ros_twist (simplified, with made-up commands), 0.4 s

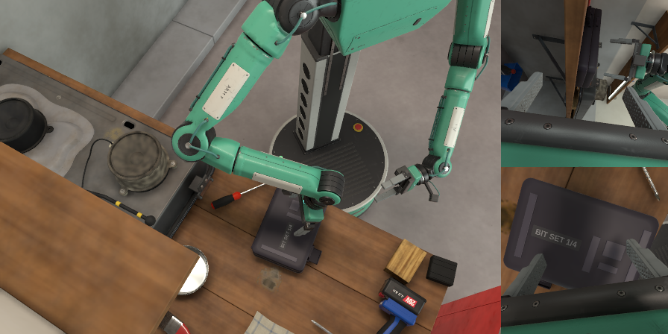R 386 -362 112, -11 -37 -92, -96 29 0, 110. L 400 -58 14, 6 -100 -1, -1 -1 100, 110. Camera 732 -558 1321, -41 10 -91, 37 93 -7

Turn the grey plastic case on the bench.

right_twist: {linear: {x: -0.004, y: -0.071, z: -0.101}, angular: {x: 0.00, y: 0.00, z: 0.00}}
right_gripper: {position: 0.110}
left_twist: {linear: {x: 0.000, y: 0.000, z: 0.000}, angular: {x: 0.00, y: 0.00, z: 0.00}}
left_gripper: {position: 0.110}
